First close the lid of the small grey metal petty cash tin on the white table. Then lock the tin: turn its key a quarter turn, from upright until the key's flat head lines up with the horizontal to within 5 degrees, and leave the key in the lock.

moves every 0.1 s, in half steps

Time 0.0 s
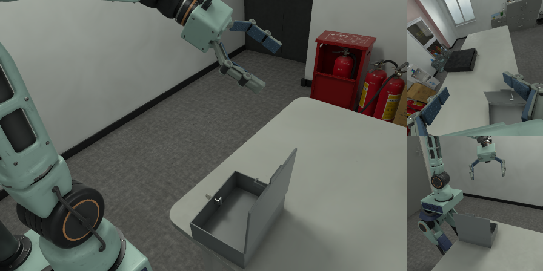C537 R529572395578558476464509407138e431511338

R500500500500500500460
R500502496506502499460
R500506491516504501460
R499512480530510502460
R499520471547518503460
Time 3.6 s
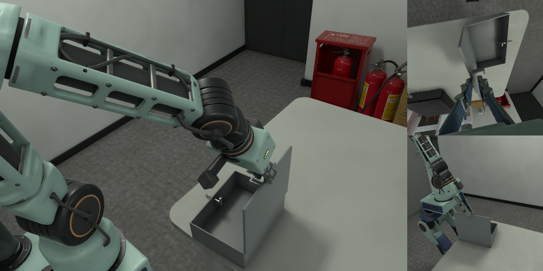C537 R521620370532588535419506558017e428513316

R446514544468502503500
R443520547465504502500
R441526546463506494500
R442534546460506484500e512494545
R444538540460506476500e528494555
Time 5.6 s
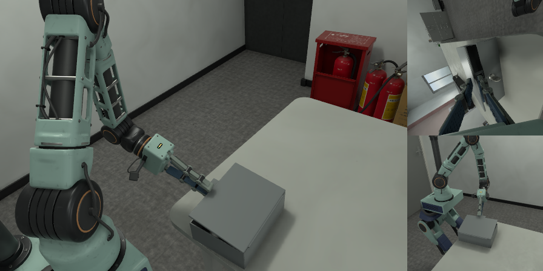C537 R487653393579548462461587529017e440534398

R500504500497500499507
R499508503495500496500
R496514505494500492500
R494520505493500490500
R496524505491500487500
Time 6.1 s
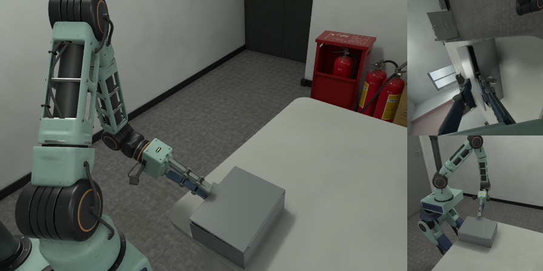C537 R486657394582541460467591524024e439540405

R495524507491498487500
R488516511494498492500
R479508516495500496500
R471504522491496505500
R468502525481490515500
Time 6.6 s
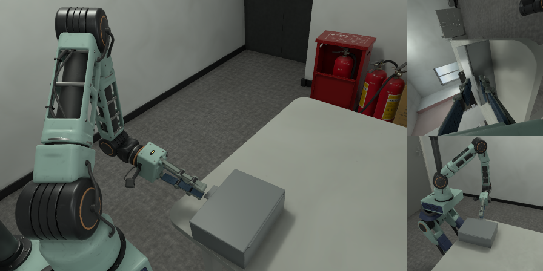C537 R481660398584535459469594515024e435549413

R476504524467482524500
R487510518455478530500
R497516515449474533500
R501516511449474536500
R505514509447474537500
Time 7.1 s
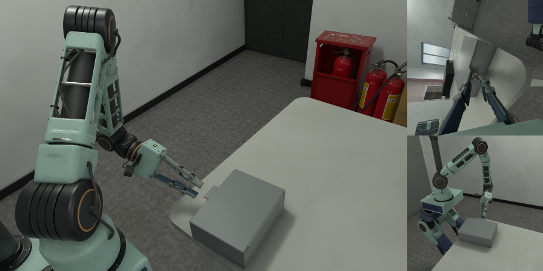C537 R479663402582542460445576466024e439549412

R505510506449474536500
R506510503449474536500
R508508503449474536500
R509506500454476533500
R508502498458478528500
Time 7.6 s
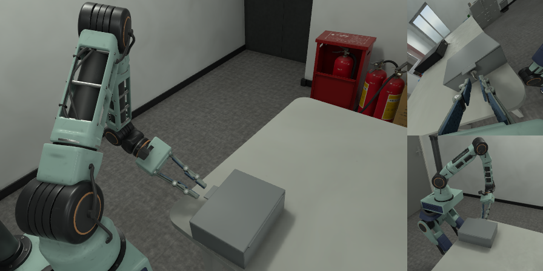C537 R480665403577548458440531427024e448549410

R505500497470484520500
R502500499483492511500e519502497
R502500499494496505500
hold
R500500500500500500500
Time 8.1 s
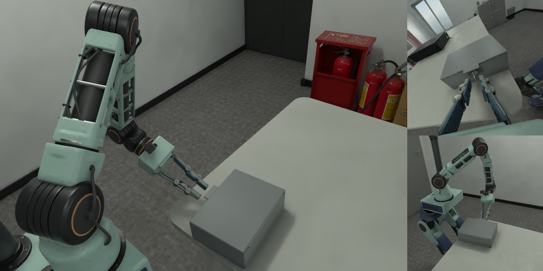C537 R481665403575550457443517420024e452548409

hold
hold
R504504495
R510508493
R515510490
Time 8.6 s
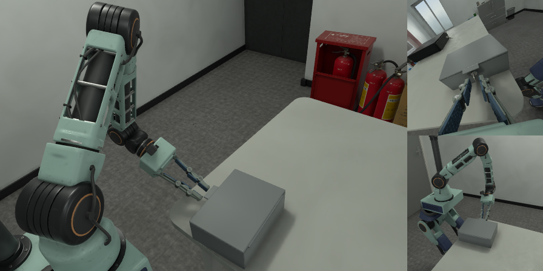C537 R483666402575549457442517420024e452549409

R519510488500498500500
R520510487
R519510488
R513508491
R510504493
